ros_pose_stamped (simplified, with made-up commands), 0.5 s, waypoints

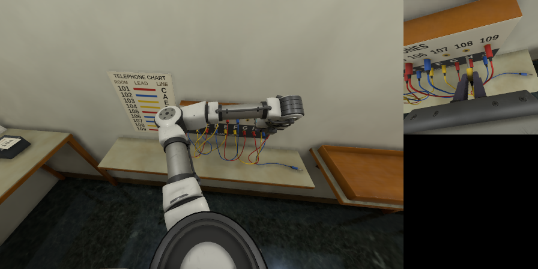R 726 -215 262, 52 0 -85, 1 -100 0, 13. Base. Camera 250 8 685, 70 7 -71, 10 -99 0
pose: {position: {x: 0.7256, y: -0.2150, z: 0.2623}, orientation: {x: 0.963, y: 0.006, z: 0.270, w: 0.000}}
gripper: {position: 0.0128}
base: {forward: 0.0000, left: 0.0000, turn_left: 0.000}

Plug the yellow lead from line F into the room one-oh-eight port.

pose: {position: {x: 0.7370, y: -0.2164, z: 0.2625}, orientation: {x: 0.963, y: 0.001, z: 0.270, w: 0.002}}
gripper: {position: 0.0000}
base: {forward: -0.0001, left: 0.0000, turn_left: 0.000}
